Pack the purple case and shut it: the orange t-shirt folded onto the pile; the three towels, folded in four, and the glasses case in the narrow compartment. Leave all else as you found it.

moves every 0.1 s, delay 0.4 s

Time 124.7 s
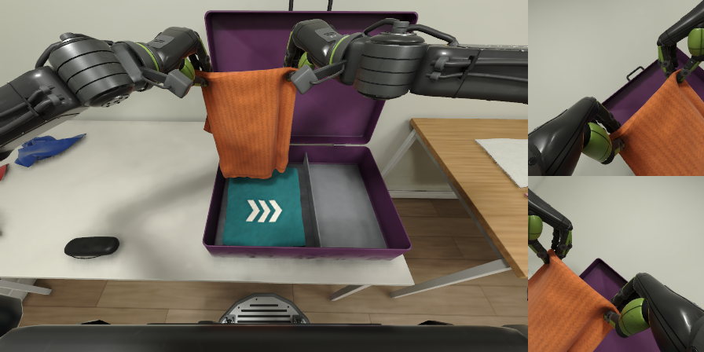C552 R515551362473577558467436570001t521531623i522550625m503545624r488547621l472549609e609525291 L471551362524576560471564429004t513472623i521453625m505453626r487452622l472451610e385553287 E500552

R509504523497502499500 L509504523496500501500
R509505524497502498500e492496505 L509506524496500501500
R508507523496502498500 L508508523496501502500
R507506522496502498500 L507508522496501502500
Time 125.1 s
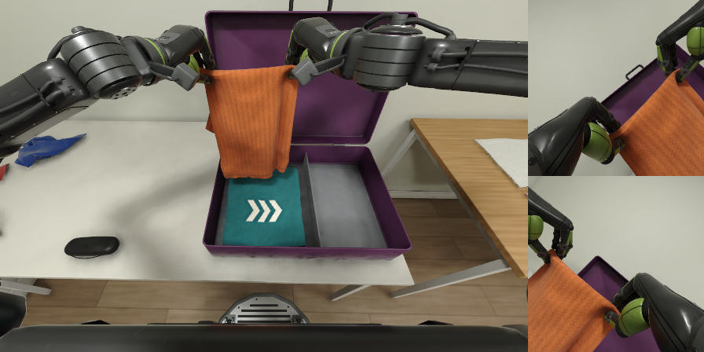C552 R517551367474579556467438572001t521531623i522550625m503545624r488547621l472549609e608525292 L472551367523578558471562428004t513472623i521453625m505453626r487452622l472451610e388553291 E500552

R506508522496502498500 L506508521496500502500
R506510522496502498500 L505510521496500502500e515497512
R504512522495501498500 L504512522495500502500e515497512
R503513523494500498500 L504514523494500502500e517498513
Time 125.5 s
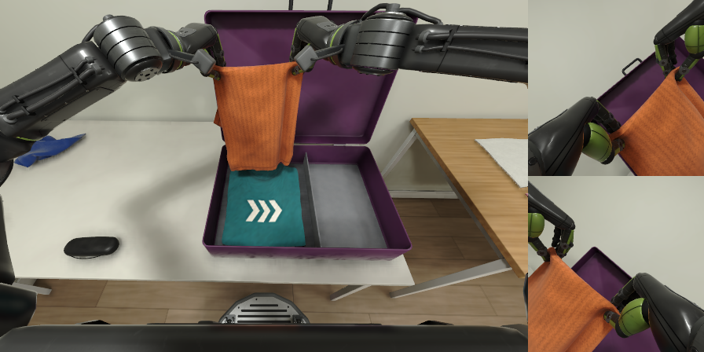C552 R520554377478582552468443576001t521531623i522549625m503545624r488547621l472549609e605523293 L476554377521582553469557424004t513472623i521453624m505453626r487452622l472451610e394552297 E500552

R503517522493500497500 L503518521494500503500
R503517520494500497500 L502517519495500503500
R502520514494500498500 L501521513494500502500
R501521509495500498500 L501522508494500502500
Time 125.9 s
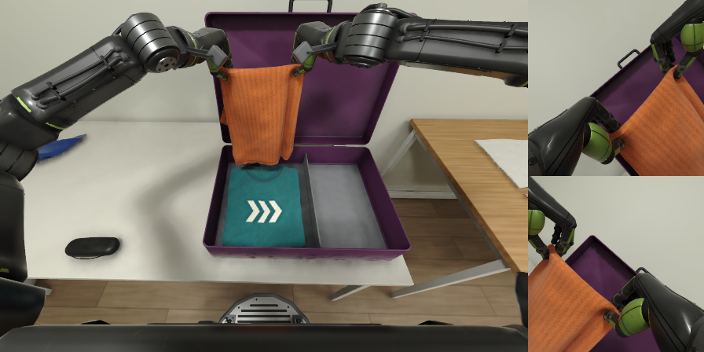C552 R522560386481586547468449580001t521531623i522549625m503545624r488547621l472549609e600524297 L478560387519586547467551420004t513472623i521453624m505453626r487452622l472451610e400552302 E500552

R501522504495500498500e488505508 L501522504495500502500
R500521501496500498500 L500520501496500502500
R500516500497500498500 L500517499497500502500
R500511499498500499500 L500511499498500501500
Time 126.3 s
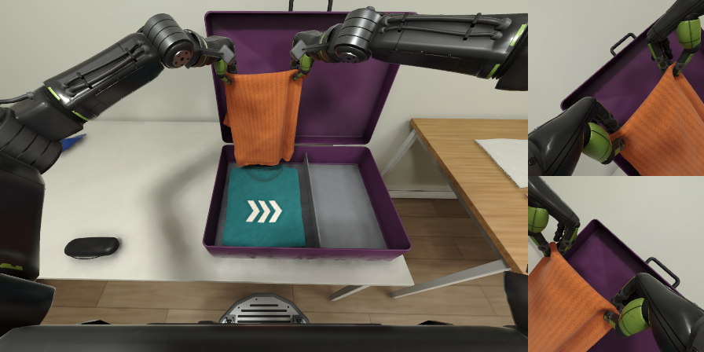C552 R523567394484590540466457584001t521531623i522549625m503545624r488547621l472549609e594524301 L479566394516590540466543417004t513472623i521453624m505453626r487452622l472451610e407552306 E500552

R500506499 L500506499
R501501498499500500500 L500502498499500500500
L499499498
hold
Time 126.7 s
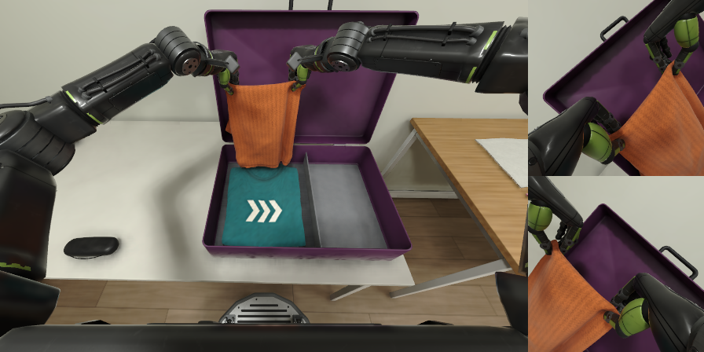C552 R523576396487593533465465587001t521531623i522549625m503545624r488547621l472549609e591526304 L479576396513593533464536414004t513472623i521453624m505453626r487452622l472451610e409554307 E500552

R500499499
R500499499
hold
hold
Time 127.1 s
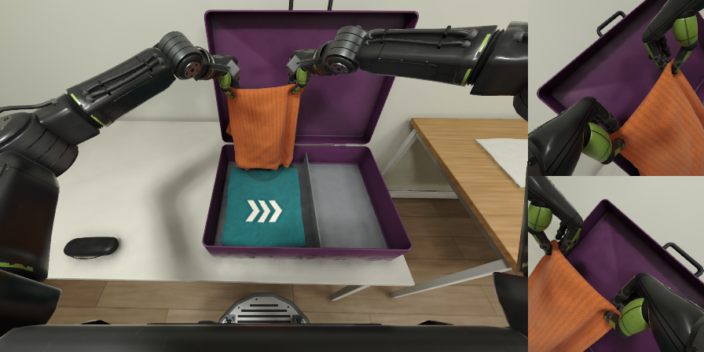C552 R523578396487594531465466587001t521531623i522549625m503545624r488547621l472549609e590526304 L479578396513594532464534413004t513472623i521453624m505453626r487452622l472451610e410555307 E500552

hold
hold
hold
hold
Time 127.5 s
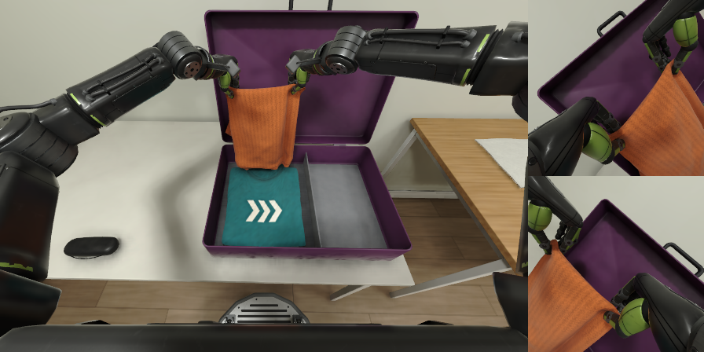C552 R523578396487594531465466587001t521531623i522549625m503545624r488547621l472549609e590526304 L479578396513594532464534413004t513472623i521453624m505453626r487452622l472451610e410555307 E500552

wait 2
R500505497 L500505497499500501500e502500501
R500511496499500499500 L500511496e500500500
R501518493497500499500 L500517493498500501500e500505500
R500522489496500498500 L500521489496500501500
R500522485496500498500 L500522484496500502500
R500523481495500498500 L500523481495500502500
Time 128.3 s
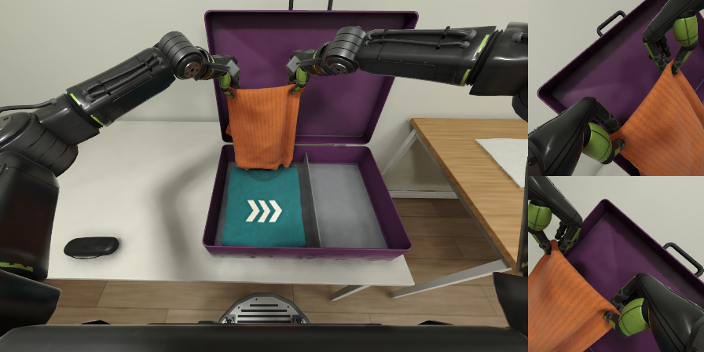C552 R523579396487594532465466587001t521531623i522549625m503545624r488547621l472549609e590527304 L479579396513594531464534413004t513472623i521453624m505453626r487452622l472451610e410555307 E500552

R500523478495501498500 L500522479495500502500
R500523478495500498500e502503500 L500523477495500502500
R501522478495500498500 L500522477495500502500
R500521478495500498500 L500522478495500502500
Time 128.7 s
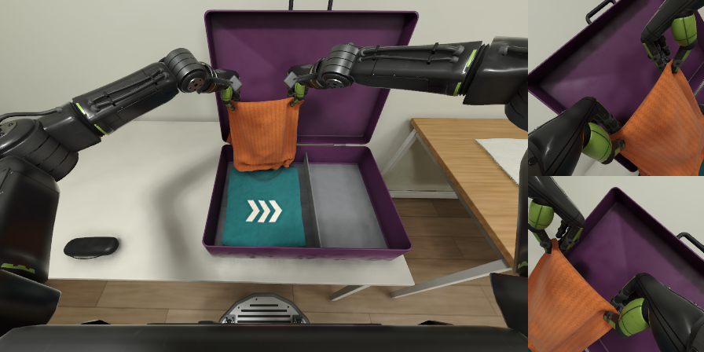C552 R523588392489596527464471589001t521531623i522549625m503545624r488547621l472549609e591529305 L479588392511596527464529411004t513472623i521453624m505453626r487452622l472451610e408558306 E500552

R500522478495500498500 L500521478495500503500
R500522478495500498500 L500521477495501502500
R500521477495500498500 L500521476495501502500
R500521477496500498500 L499521476495500502500e496506496
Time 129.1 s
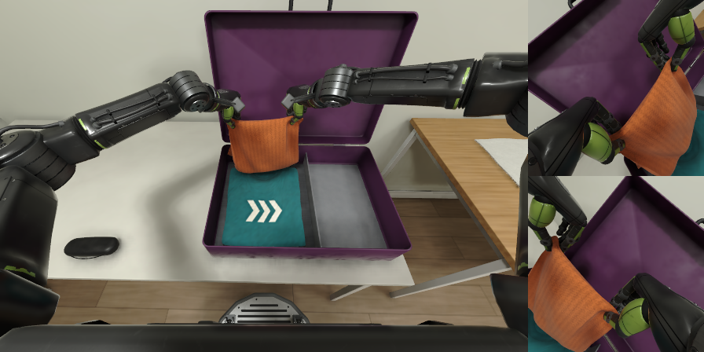C552 R523598383492598520464479591001t521531623i522549625m503545624r488547621l472549609e593531305 L479598383508598520463522410004t513472623i521453624m505453626r487452622l472451610e405562304 E500552

R500521476496500498500 L499521476495500502500e497504497
R500521477495500498500 L500520477495500502500
R500521477494500498500 L500520477495500502500
R500521477494500498500e498505502 L500521477495500502500
